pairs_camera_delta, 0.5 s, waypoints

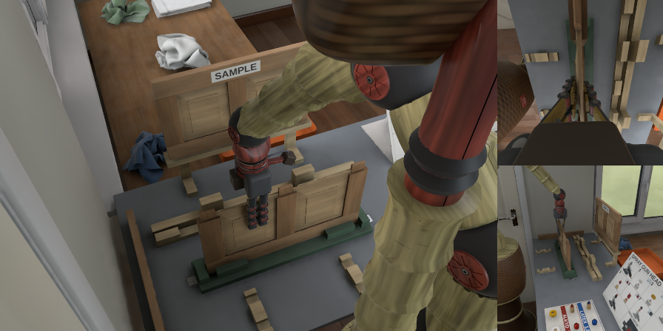R 16 119 1077, 5 70 71, -36 -65 67, 12. Camera 1841, -4 -69 -72

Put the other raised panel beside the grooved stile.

position x=+0 y=+0 z=+1 rotation rx=-0.1 ry=+0.0 rz=+0.0 grip=+36
